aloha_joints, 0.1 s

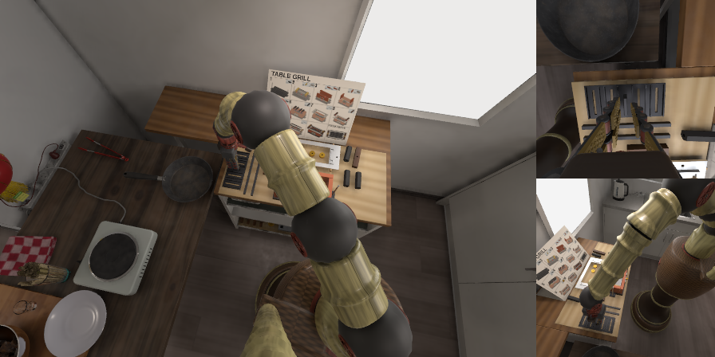R joints -52 61 2 83 0 33 -49, 455 541 73, 0 1 -100, 98 18 0, 21. Torso joints 417. Base. Camera 34 222 1044, 38 14 -91, 36 -93 0
[-0.903, 1.070, 0.042, 1.446, 0.008, 0.570, -0.851, 0.16, 0.417, 0.000, 0.000, 0.000]

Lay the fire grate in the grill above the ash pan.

[-0.903, 1.099, 0.051, 1.426, 0.008, 0.553, -0.852, 0.16, 0.417, 0.000, 0.000, 0.000]
